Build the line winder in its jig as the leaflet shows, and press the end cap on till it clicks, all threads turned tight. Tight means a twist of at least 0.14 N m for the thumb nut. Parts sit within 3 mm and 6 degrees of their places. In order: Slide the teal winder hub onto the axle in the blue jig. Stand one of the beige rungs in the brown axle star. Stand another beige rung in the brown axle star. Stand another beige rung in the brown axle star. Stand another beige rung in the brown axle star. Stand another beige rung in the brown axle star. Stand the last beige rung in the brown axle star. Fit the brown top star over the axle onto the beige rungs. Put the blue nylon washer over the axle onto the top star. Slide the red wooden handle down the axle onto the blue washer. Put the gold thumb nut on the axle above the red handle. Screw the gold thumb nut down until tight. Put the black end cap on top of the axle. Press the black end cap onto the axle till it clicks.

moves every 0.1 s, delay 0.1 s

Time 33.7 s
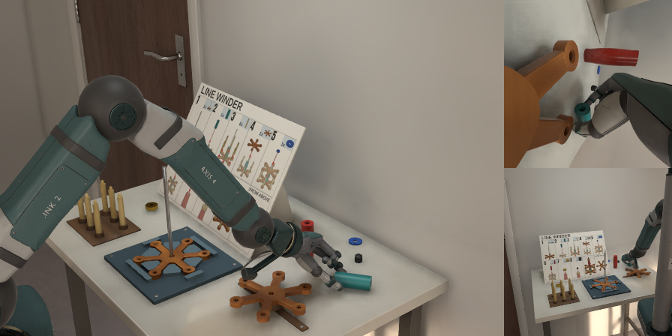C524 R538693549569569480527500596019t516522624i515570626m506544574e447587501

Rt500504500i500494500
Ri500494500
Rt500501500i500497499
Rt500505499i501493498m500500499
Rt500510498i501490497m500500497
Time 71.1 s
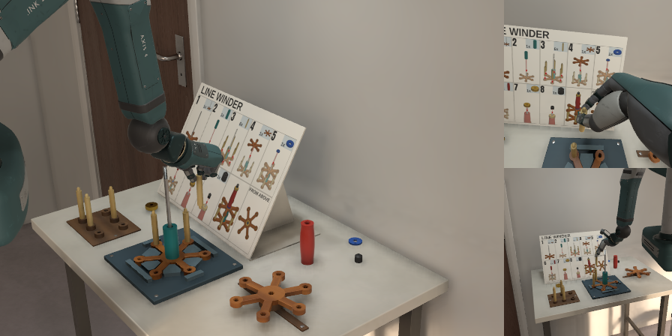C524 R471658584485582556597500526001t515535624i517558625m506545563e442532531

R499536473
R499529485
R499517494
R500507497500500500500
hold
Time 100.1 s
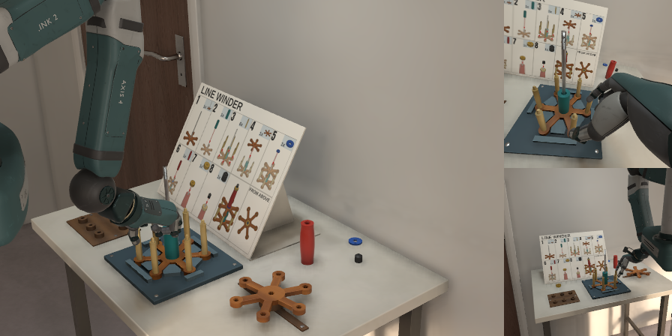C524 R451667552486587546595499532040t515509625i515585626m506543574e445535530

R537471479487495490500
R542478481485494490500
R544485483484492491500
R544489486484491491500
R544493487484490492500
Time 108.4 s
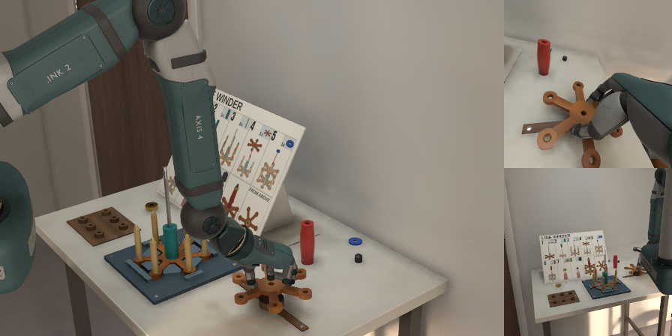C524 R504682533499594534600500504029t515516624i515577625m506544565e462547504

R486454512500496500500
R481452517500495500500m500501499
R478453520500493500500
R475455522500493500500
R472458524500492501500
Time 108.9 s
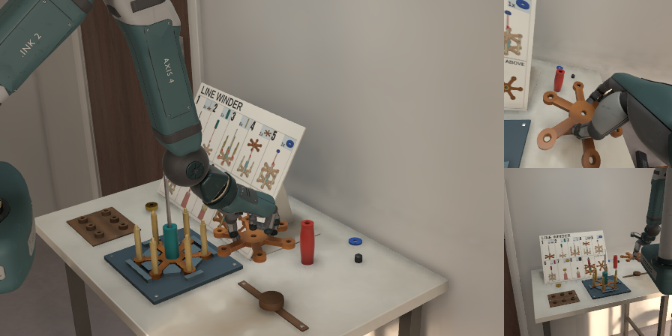C524 R495658541496594533599499513030t515516624i515577625m506545563e445526502

R470460526500491501500
R468463528500490500500
R466466530500489500500
R464468532500489501500
R463472533500489501500
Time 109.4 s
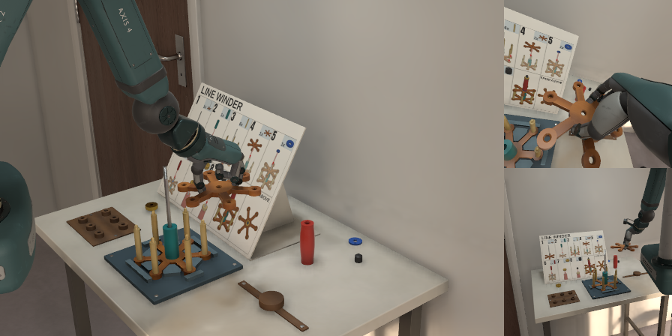C524 R478640554490594532595500530030t515516624i515577625m506545563e426513498

R461477535500488500500
R460484536500487500500
R459492536500487500500
R465500532501489501500
R474509523501493501500
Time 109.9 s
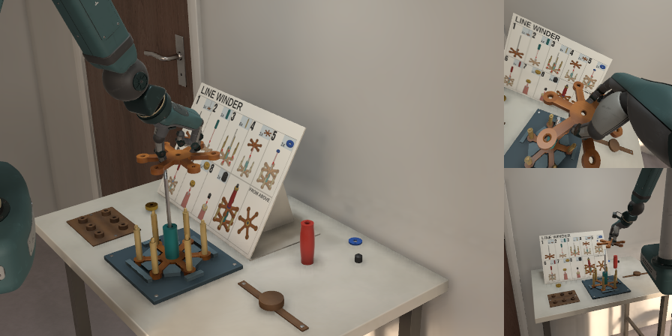C524 R459633569484594529587500550030t515516624i515577625m506545563e416510499

R485511513500496501500
R493507506500498500500
hold
hold
hold
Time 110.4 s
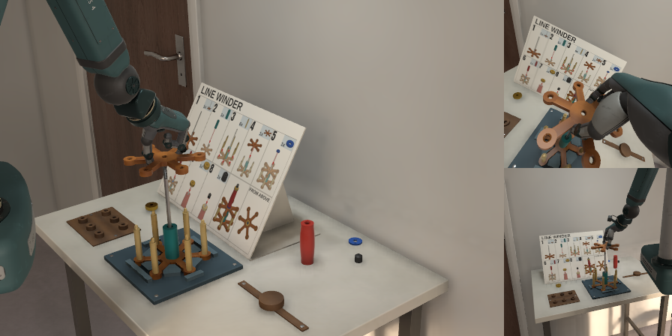C524 R455636573482594528585500553030t515516624i515577625m506545563e416512502

R499504501500499499500
R499508501499498499500
R499511501499498499500
R500512500
R500515500t500520496
R500520500
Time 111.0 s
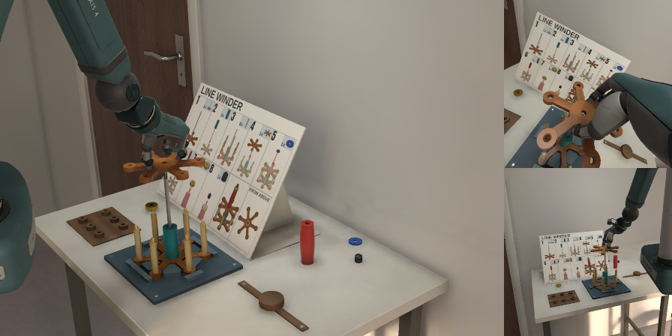C524 R454641573483595527583499555030t515516624i515577625m506545563e419514507

R500528500
R500534500
R500536499
R500536500
R500536499
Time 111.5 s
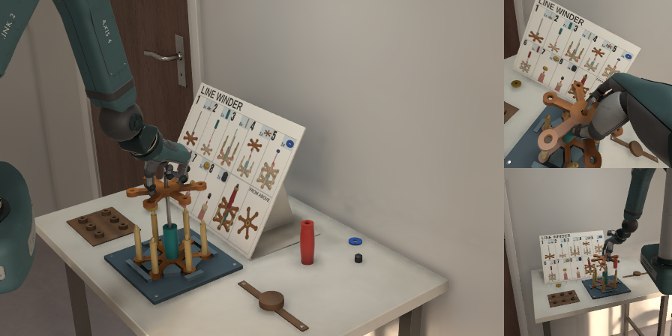C524 R454658573483595527583500555030t514516624i515577625m506545563e427525519

R500535499
R501527500
R500519500
R500512500
R500510499
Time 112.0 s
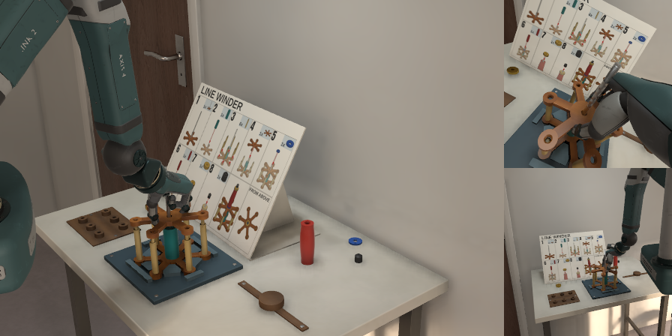C524 R454670573483595527583500555030t514516624i515577625m506545563e433536527

R501506499
hold
hold
hold
Rt501515498i502486498
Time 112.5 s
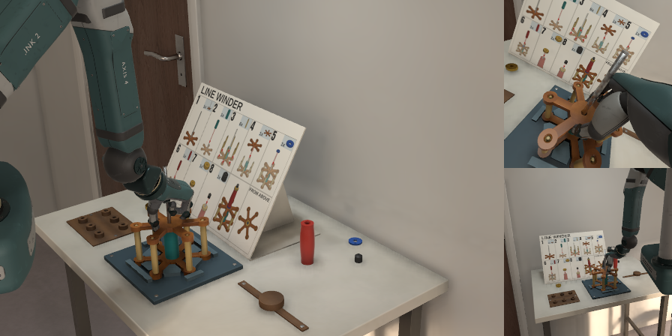C524 R454672573483595527584500555030t514516624i515577625m506545563e433537528

Rt500505500i500495500
Rt500499500i500501500
Rt500497500i500503500
Rt500495500i500505500
Ri500505500m500499505
R500500500i500503500m500498507
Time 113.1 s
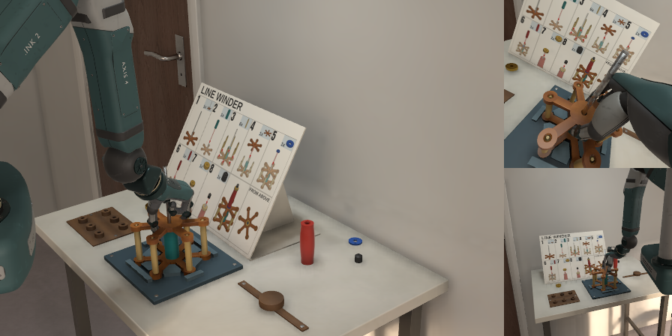C524 R454673573483595527583499555037t514511625i515582626m506544564e433537528

Rt501499500m500498507
R500499500t501500500m500500506
R500494500m500501504
R500488499m500501503
R501482497
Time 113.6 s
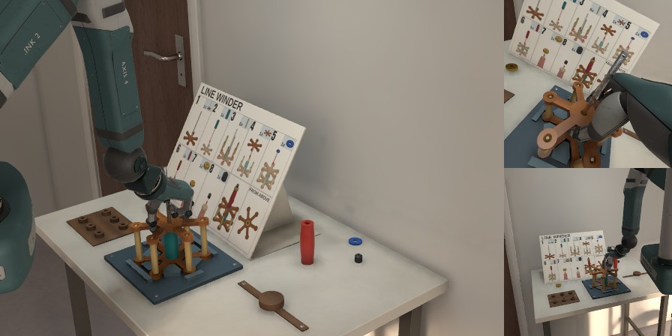C524 R454670573483595527583499555038t515510624i515583625m506543573e432535526

R503479495500501500500
R503480495
R502484496500501500500
R501491498
hold
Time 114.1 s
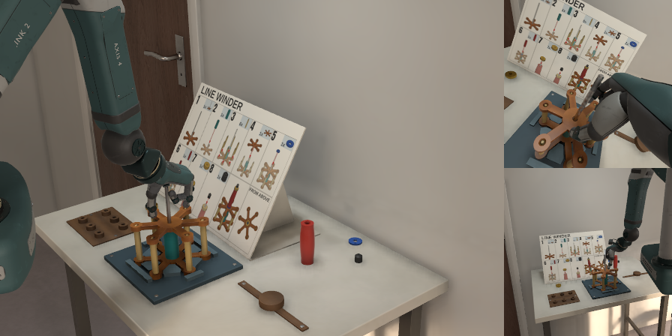C524 R455662571483595528584499554038t515510624i515583625m506544574e430528520

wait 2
Ri501501500
Rt500495501i500506501
Rt500487500i500515500
Rt500481499i500519498
Rt500483498i501515498
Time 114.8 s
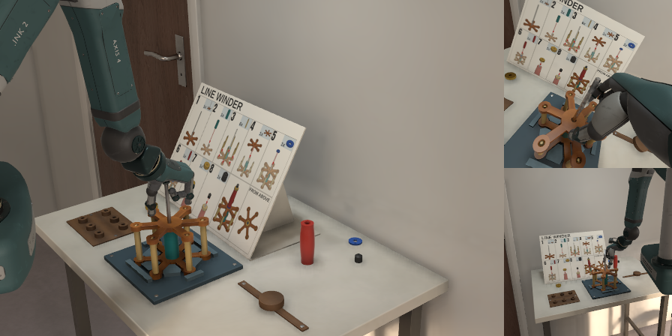C524 R455662571483595527584499554057t515498625i515597626m506544574e430528520

hold
hold
hold
hold
R511498498500503500500t500511501i499487501
R523497496501506501500
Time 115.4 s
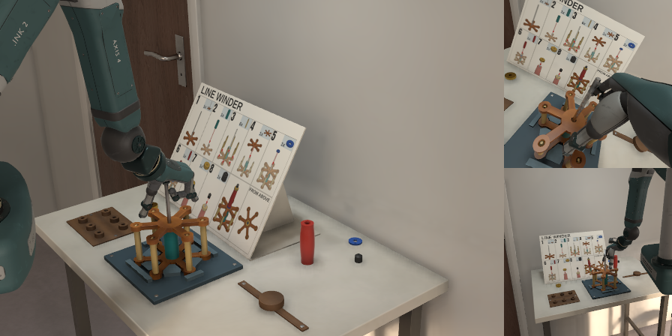C524 R456662571483595527584499554070t515489623i516603625m506544574e430528520

R538495494503511501500t500513500i500488498
R549495492504514501500t500510496i500491489
R557496492505516501500t500511489i501488482
R560497493506516501500t500512483i501490485
R561498495506515500500t500510486i500497492
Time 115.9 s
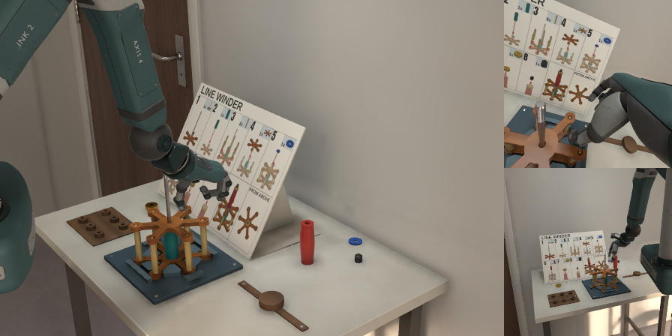C524 R478660569488592536594499534037t516510618i516579612m506544574e439530515

R560500496506514500500t500505492i500497498
R560502499507513500500t500503497
R560504502507513500500
R559506505506511500500t500504499i500495499m500500499
R559509508505509500500t500502500i500499500m500500501
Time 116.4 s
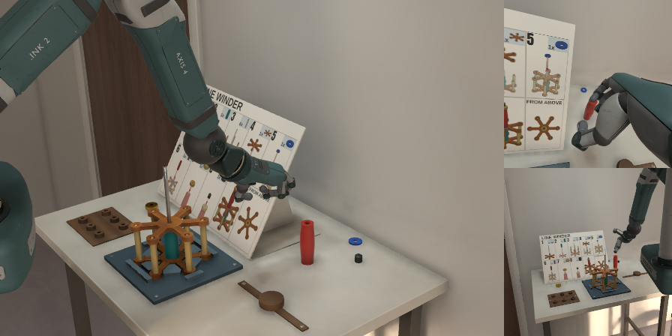C524 R508660571497587549599498511026t516518606i516575607m506544574e451540514

R558512512504507499500t501504499i501496499m500500499
R556516515503505499500t501500500i500502500m500500501
R552521518
R549526520501502499500
R542530520i500501501
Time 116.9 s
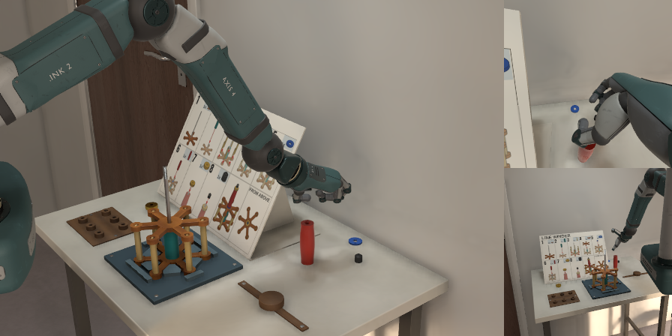C524 R538670581501585553600498501024t517520606i517574607m506543574e462561517

R534531519
R523526514
R514520510
R509516507
R507515506
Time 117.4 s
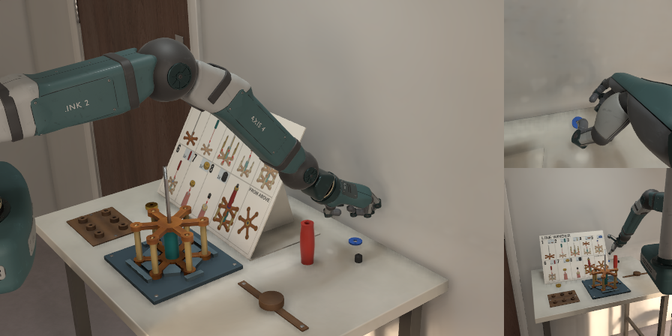C524 R549681588502585553600498501024t517520606i517575608m506544574e465582520

R506515505500500500500
R505516504
R504516504
R503516504
R502516503
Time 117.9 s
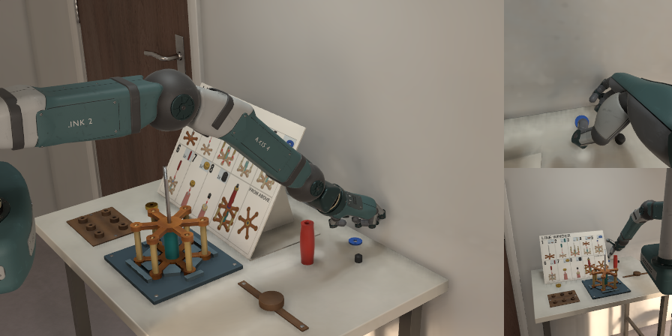C524 R552689591501585553600498501024t517520606i517575608m506544574e465594520

R502515502
R501509501
hold
R500500500
hold
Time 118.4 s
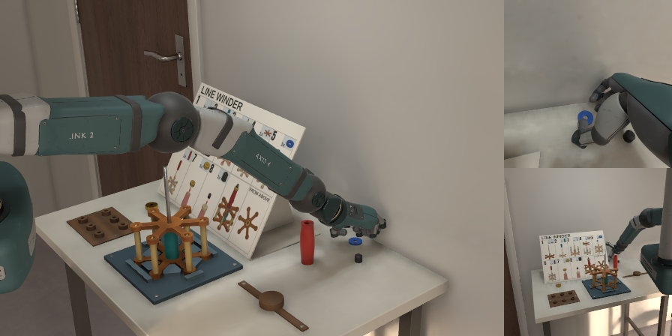C524 R552694592501585553600498501024t517520606i517575608m506544574e465600520

hold
R500505500
R500511500
R500514500
R500512500
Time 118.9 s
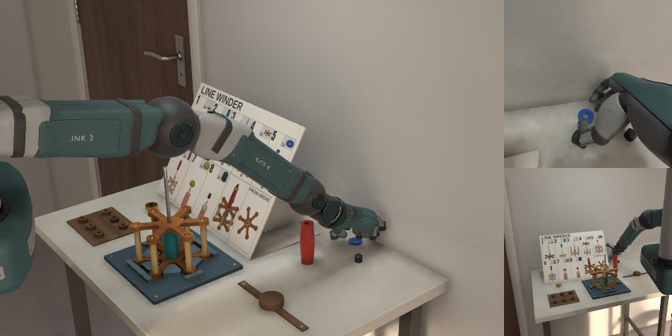C524 R552697592501585553600498501024t517520606i517575608m506544574e464604519

hold
hold
hold
Rt499499501
R500502499t499504501i500495500
hold
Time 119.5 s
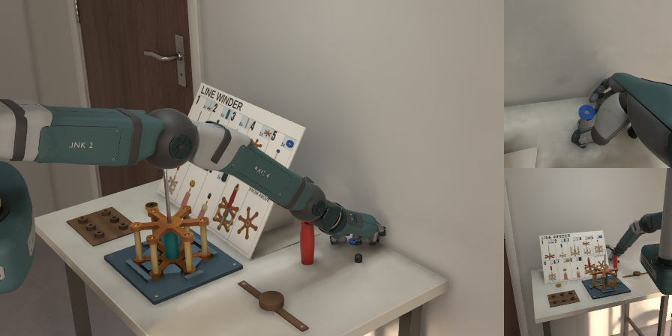C524 R552699592501585553600498501023t517520606i517574608m506544574e464606519

Ri501495500
Ri501495500
Rt500503500i501495500
Ri500495500
Rt499504500i500495500
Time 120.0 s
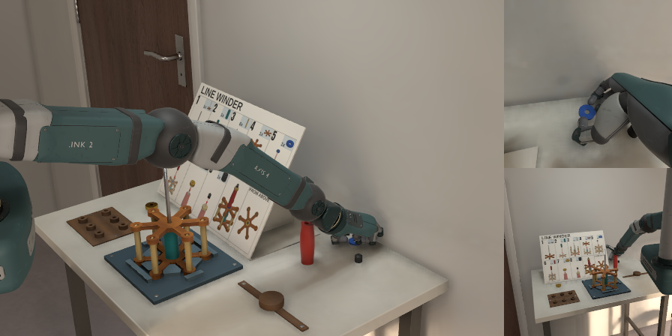C524 R552699592501585553600498501015t518524606i518565608m506544574e464606519

Rt499504500i500495500
Rt499501499i500499499m500500499
R500503500499499500500t499503499i501497498m500500497
hold
R500502500500500500500t499504499i501495498m500500497
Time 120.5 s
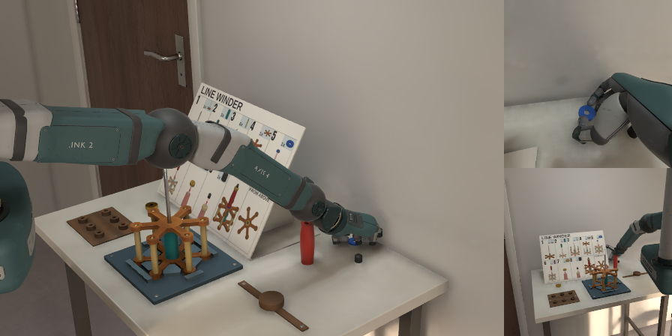C524 R552699592501585553600498502014t518525606i518565608m506544573e464607519

Rm500500497
hold
Rm500500497
R500502499
R500499499m500500497
R500495499
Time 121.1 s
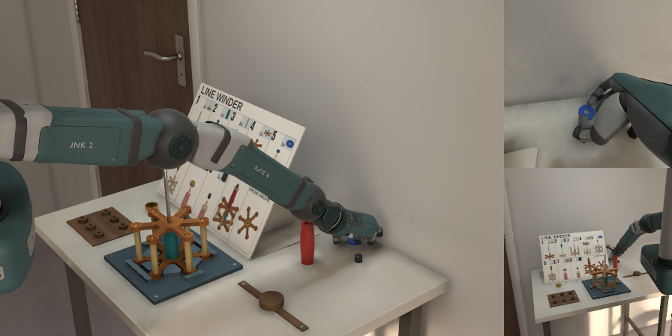C524 R552699592501585553600498501014t518526607i518565608m506544567e464606519

R501492500t499502498m500501498
R500489499t499501499i500496499
R496485496m500500501
R491478493
R482468489
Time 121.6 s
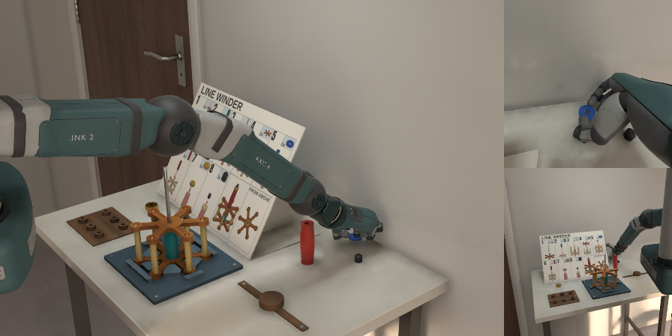C524 R551692590502585553600497501014t517526607i517565609m506544566e465594520

R475460487
R469456487500499500500
R465457489499498500500t500502498m500500501
R462458491i501495498
R461460493500497501500m500500499
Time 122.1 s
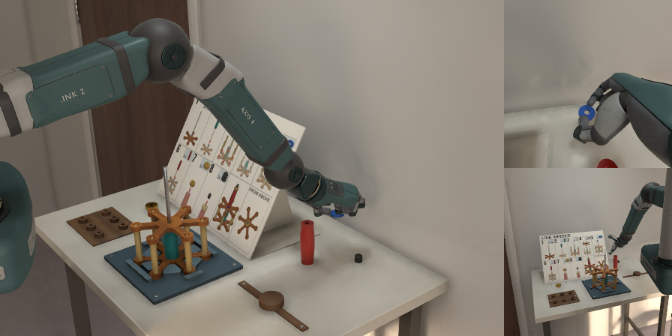C524 R536671583501585553600497503014t518526607i517565609m506544567e461561518

R459462494500497501500t500503498
R457464495499496501500m500500498
R455466495499496501500
R453467496500496500500m500501499
R452470497500495500500
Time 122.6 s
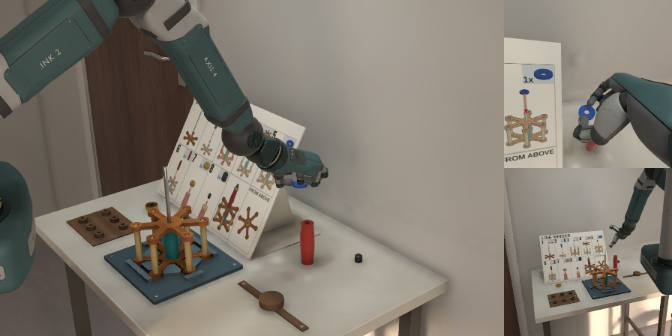C524 R517654579498585553600497508014t518526607i517566609m506544565e449538514

R450472498500495501500
R449474499500494501500
R448476499500494501500
R446480499500493501500
R445483500500492501500
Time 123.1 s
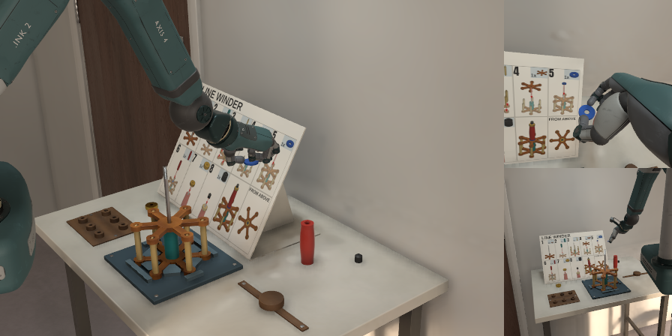C524 R492641576493585553599497517014t518526607i517566609m506545565e433522509

R444487500500491500500
R444491500500491500500
R444497500500491501500
R447503501499491501500
R459509502500492501500
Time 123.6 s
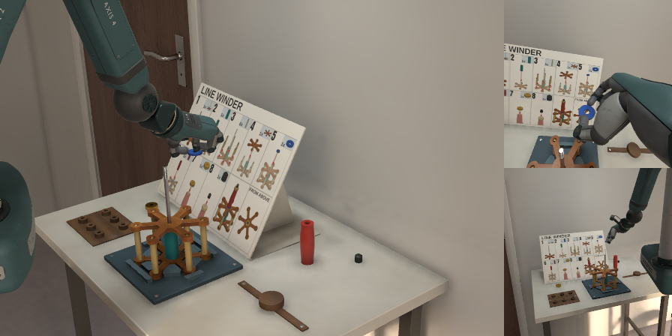C524 R461636574485585551594497533014t518526607i517566609m506545565e421514505

R473512502500495500500
R486509501t500501499
R494504501i501496498m500499501
Rt499500499m500499502
R499500501500500500500
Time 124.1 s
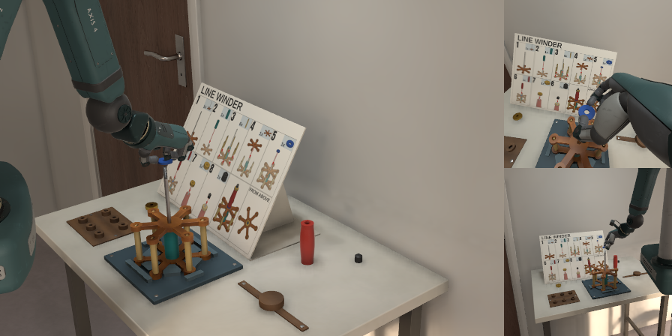C524 R454640574483585550593497537014t518526607i518565609m506544566e420516508

Ri500496498
hold
R500502500
R500507500
R501511501
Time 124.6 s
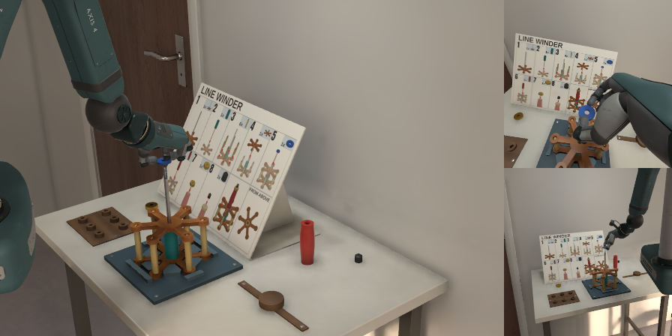C524 R454640574482585550593497537014t517525607i517565608m506544567e421516509

R500512500
R500516500
R500525499
R501533500
R500537500
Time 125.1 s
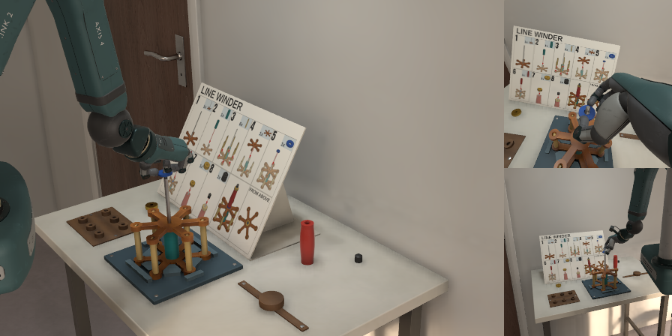C524 R454650574482585550593497537014t517525607i517565608m506544567e427524518

R500538500
R500538499
R501534500
R500526500
R500518499
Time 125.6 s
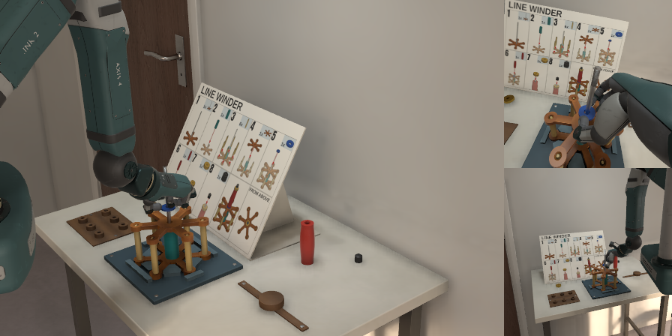C524 R454670574482585550593497537014t517525607i517565608m506544567e434540529

R500513499
R500509499
R500504500
hold
hold
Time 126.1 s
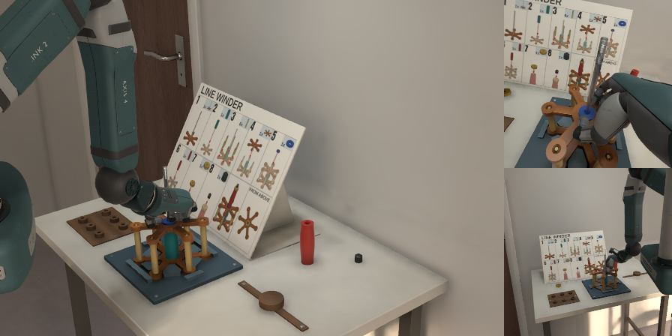C524 R454673574482585550593497537014t517525607i517565608m506544567e436543531

Rt500501500i500498500
Rt500500499i500499500
Rt500498500i500502500
Rt499495501i499505499
Rt499495500i499508499m500500502
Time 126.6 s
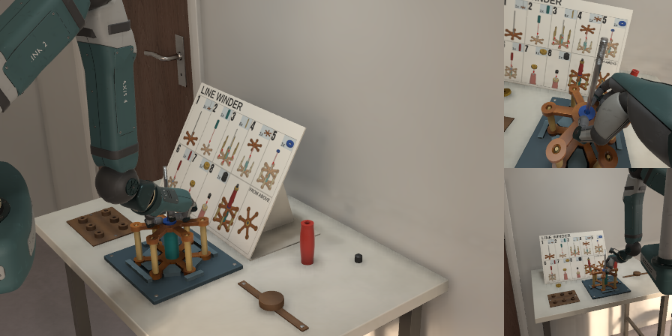C524 R454673574482585550593497537017t518523607i517567608m506544567e436543531

Rt499497500i499506500m500500504
Rm500500505
Rm500500505
R501497498
R502493495500501500500
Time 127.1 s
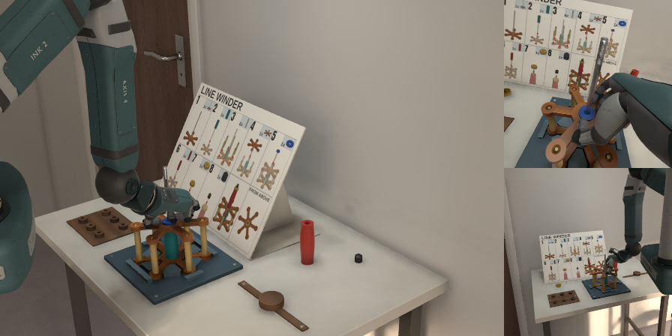C524 R454673574482585550593497537022t517520606i517573608m506544573e436543531

R502487492500502500500t499500500m500500501
R503482489500502500500t500501500
R503481489500502500500
R503484490500502500500
R502489493
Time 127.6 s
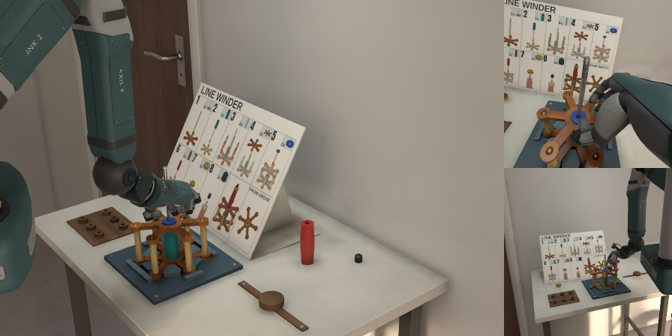C524 R456665569484585551594497534022t516521607i517573608m506544574e435535525

hold
hold
hold
Rt500500501i500501502
Rt501495508i499508510
Rt501484516i498520516
